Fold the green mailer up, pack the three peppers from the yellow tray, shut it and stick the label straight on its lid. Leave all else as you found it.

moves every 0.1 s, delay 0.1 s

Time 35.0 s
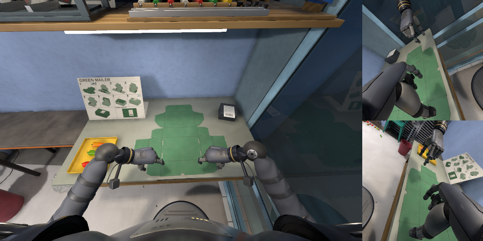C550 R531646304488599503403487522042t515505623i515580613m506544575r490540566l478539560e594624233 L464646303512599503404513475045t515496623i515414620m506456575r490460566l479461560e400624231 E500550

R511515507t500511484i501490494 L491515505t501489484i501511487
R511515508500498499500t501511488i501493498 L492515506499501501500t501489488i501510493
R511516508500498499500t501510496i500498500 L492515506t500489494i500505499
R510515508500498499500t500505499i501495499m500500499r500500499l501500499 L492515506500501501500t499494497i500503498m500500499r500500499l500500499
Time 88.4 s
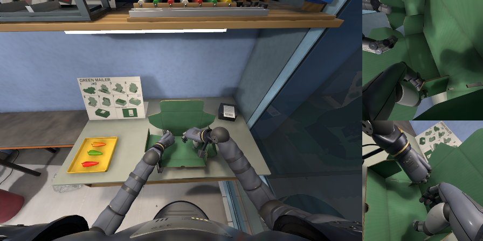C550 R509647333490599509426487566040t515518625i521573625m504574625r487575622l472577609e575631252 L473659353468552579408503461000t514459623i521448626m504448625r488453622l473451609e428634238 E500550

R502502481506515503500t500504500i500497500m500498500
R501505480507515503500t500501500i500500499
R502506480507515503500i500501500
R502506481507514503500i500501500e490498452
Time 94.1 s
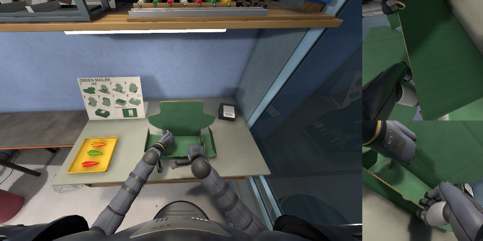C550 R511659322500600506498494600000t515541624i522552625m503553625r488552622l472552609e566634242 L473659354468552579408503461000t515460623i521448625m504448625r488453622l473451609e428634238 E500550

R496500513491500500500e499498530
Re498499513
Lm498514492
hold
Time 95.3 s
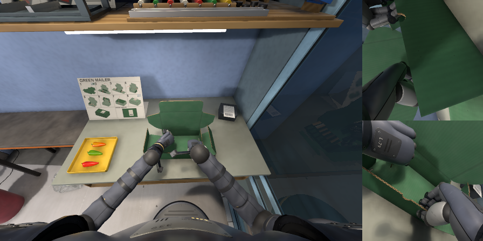C550 R511659325501600495497505600000t515540624i522552625m503553625r488552622l472552609e566633249 L472659354468552579408502461000t515460624i520448625m507449625r488453622l473451609e416631246 E500550

L502510499504494503500e515506493
L504511501508490504500e535512481
L504512501509488505500e539511481
Rt506534481r500494497l501497499 L503512500509490506500e530507488
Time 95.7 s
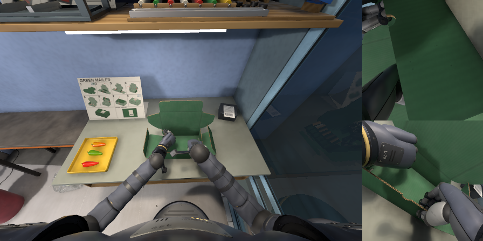C550 R511659325501600494497506600000t515541624i522552625m503553625r488552622l472552609e566633249 L473659355458542580412503452000t515460624i520448625m507448625r488453622l473451609e419632245 E500550

L501512500507494505500e515504495
L501511499506498505500e504501501
L500511499506498505500e500500503
L500511499505499504500t510469484m499515491
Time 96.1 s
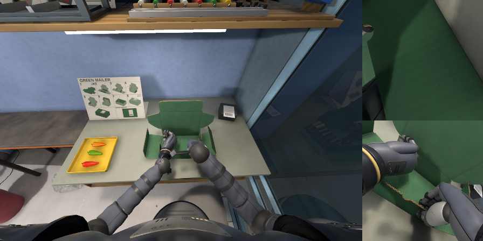C550 R511659325501600494497506600000t515540624i522552625m503552625r487552621l472551609e566633249 L474659355449527581416504446000t515460624i520448625m507448626r488453622l473451609e426633243 E500550

Lt505466481i499519490m498511494
L500511499503499502500
hold
hold
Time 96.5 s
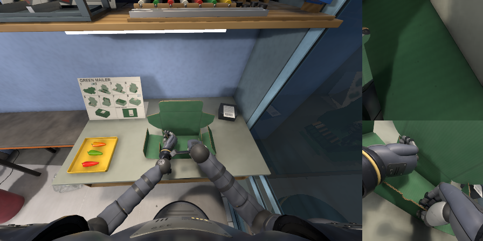C550 R511659325501600494497506600000t515540624i522552625m503552625r487552621l472551609e566633250 L474659355449527582415502447000t514459623i520448625m504448626r488453622l473451609e426633244 E500550

Rt503520492i499491496m501494497r501497499l501499500
Rt500502500i500499500m500499500r500499500l500499500
Rt500499500i500501500m500501500r500501500l500501500
Rt500498500i500503500m500503500r500503500l500503500
R499501502t501498499i500504500m500504500r500504500l500505500
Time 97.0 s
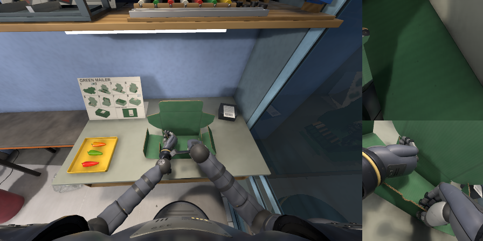C550 R511659326500600494497506600001t514537625i522553625m503553625r487553622l472552609e566633250 L474659355449527582415502447000t514459623i520448625m504448626r488453622l473451609e427633243 E500550

Rt501495499i500508500m500509500r500508500l500510500
Rt501486500i500513501m500513500r501510499l500514500
Rt501488500i500512500m500512500r501509500l499513500
Rt500493500i499507500r500509500l500510500
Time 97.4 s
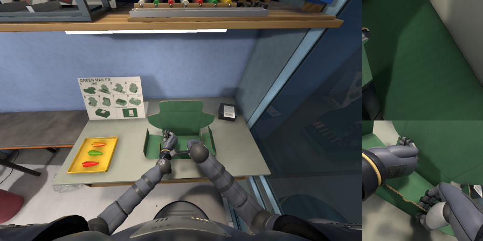C550 R510659326500600495498505600022t515528624i522564625m503565625r487562621l472565610e566633249 L474659355449527582416502447000t514459623i520448625m504447626r488453622l473451609e427633243 E500550

Rt500499500i499503500
hold
hold
R500495501e504498506
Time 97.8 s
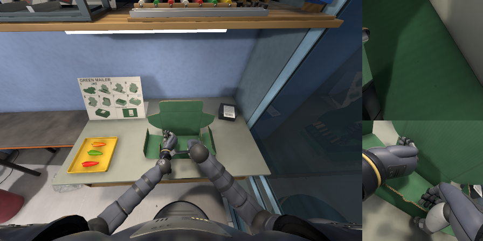C550 R511659326500600495498505600030t515524624i521569625m503570625r487569621l472572610e566633249 L474659355449527582416502447000t514459623i520448625m504447626r488453622l473451609e427633243 E500550

R500484501e509496516
R504473501t500493500i500507500m501507500r500507500l500507500e509496517
R511465499t500485500i500515500m501515500r501513501l501513500e507496513
R513468498r500513500l501511500
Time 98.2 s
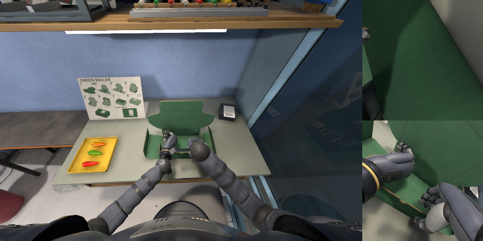C550 R512651325500600495498505600038t515521624i521573625m504574625r487574621l472576610e569631255 L474659355449527582416502447000t514459623i520448625m504447626r488453622l473451609e427633243 E500550

R508484498l501506499
Rr500504500l500503499
hold
R500501502
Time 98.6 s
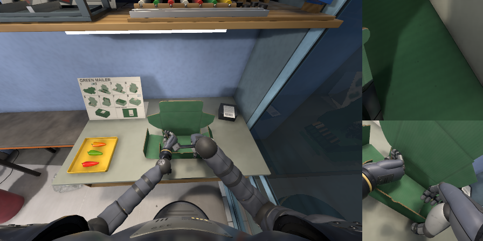C550 R514644324500600495498505600060t515509624i521584625m504585625r487585622l473586609e570631256 L474660355449527582416502447000t514459623i520448625m504447626r488453622l473451609e427633243 E500550

hold
hold
R501500502
hold
R501501502
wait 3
Re489504492
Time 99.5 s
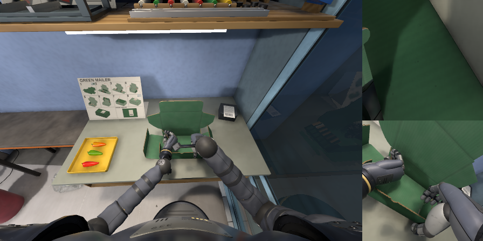C550 R515644325500600495498505600060t515509624i521584625m504585625r488585622l473586609e570631256 L474660355449527582416502447000t514459623i520448625m504447626r488453622l473451609e427633243 E500550

R500500502e476508482
Re468509478
Re467507477
R500501501e469504479
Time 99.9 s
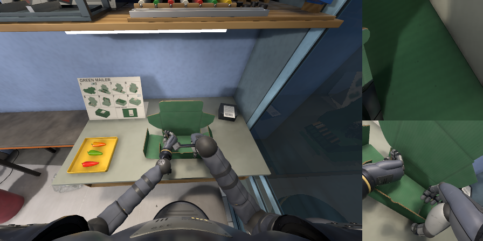C550 R514644325500600495498505600060t515509624i521584625m504585625r488585622l473586609e558634248 L474659355449527582415502447000t514459623i520447625m504447626r488453622l473451609e427633243 E500550

Re481502487
hold
hold
R502500502501499500500i500501500l500501500
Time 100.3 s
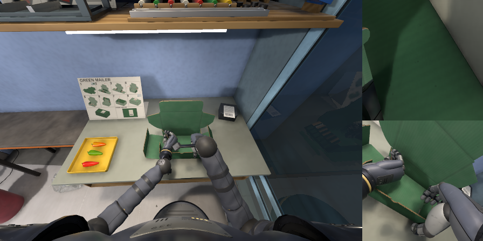C550 R514644325500600495498505600060t515509624i521584625m504585625r488585622l473586609e553634245 L474659355449527582416502446000t514459623i520447625m504447626r488453622l473451609e427633243 E500550

R506498504503494503500t500491500i500509500m500508500r500508500l500507499e520499502
R510495507505489506500t500483500i500517500m500517500r500514500l500513496e539497506
R513493508506486507500t500480499i500517500m500520500r500516500l499514494e547494507
R513492508506485507500e542493502
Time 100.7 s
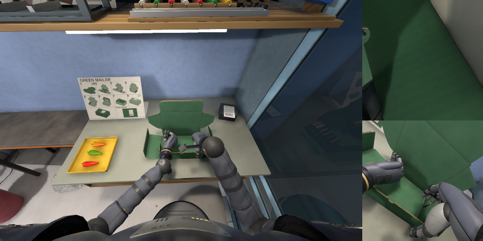C550 R517642327495600500487499599086t515496625i521598626m504597626r487596622l473597606e562634246 L474659355449527581416502446000t514459623i520447625m504447626r488453622l473451609e427633244 E500550

R513492508506484507500i500505499r500508499l499506497
R513492508506485507500
R513493508506485507500r500503500l500504498
R513493508506485507500
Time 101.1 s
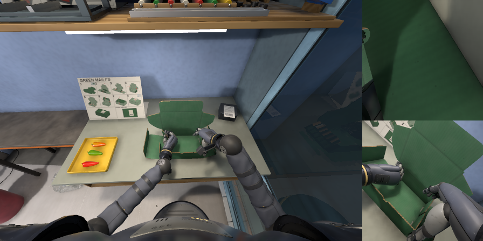C550 R523638330483598508463486592096t515488623i521606624m504606625r487607621l472604603e581629246 L474659355449527582416502447000t514459623i520447625m504447626r488453622l473451609e427633243 E500550

R513493508506485507500
R513493508506485507500
R513493509506485507500
R512493509506485507500
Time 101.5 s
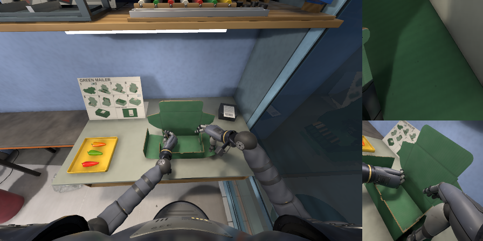C550 R528635333472595512445474579096t515488623i521605624m504606625r487607622l472604602e594623246 L474659355449527582416502447000t514459623i520447625m504447626r488453622l473451609e427633243 E500550

R512493508506485507500
R513493508506485507500
R513493509506485507500
R513493509506485507500
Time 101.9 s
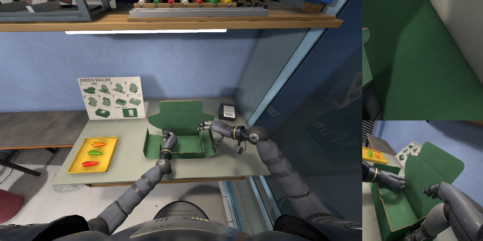C550 R533631336460591513432461562096t515488623i521605624m504606625r487607622l472604602e603617249 L474659355449527582415502447000t514459623i520447625m504447626r488453622l473451609e427633243 E500550

R512493509506485507500
R512493509506485507500
R512493510506485507500
R512493509506485507500
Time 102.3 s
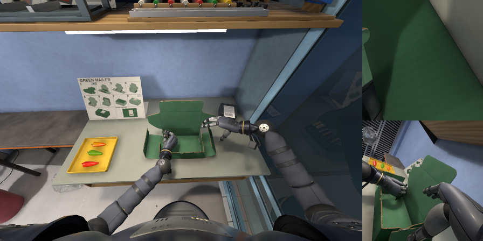C550 R538627340448585511425449542096t515488623i521605624m504606625r487607622l472604602e604615254 L474659355449527582415502447000t514459623i520447625m504447626r488453622l473451609e427633243 E500550

R512493509506485507500
R513493509506485507500
R512494510506485507500
R512495510506485506500
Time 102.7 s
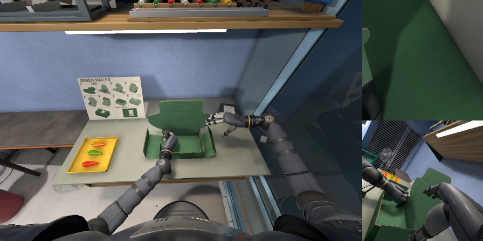C550 R543624343437578506424438519096t515488623i521605624m504606625r487607622l472604602e601615263 L474659355449527582415502447000t514459623i520447625m504447626r488453622l473451609e427633243 E500550

R512500510506485506500
R511508510506486506500e493492526
R506523508504491504500e492496518
R502537505501496502500e490502510
